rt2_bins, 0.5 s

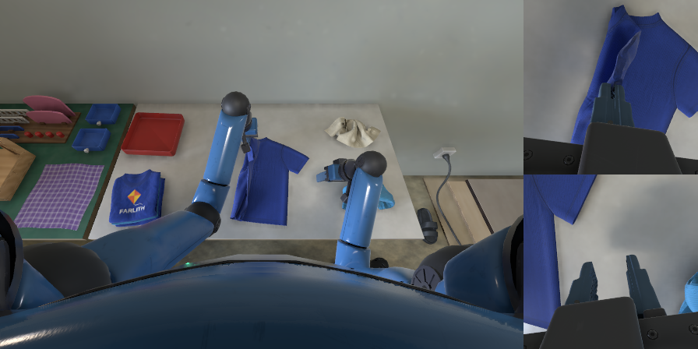R 454 -230 79, 28 28 -92, 12 -96 -26, 35. L 581 58 136, 22 -6 -97, -1 -100 6, 2. Base. Camera 95 0 784, 47 0 -88, 1 -100 0

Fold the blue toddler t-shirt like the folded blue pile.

0 128 128 128 128 128 128 161 134 191 129 106 128 125 255 128 128 128
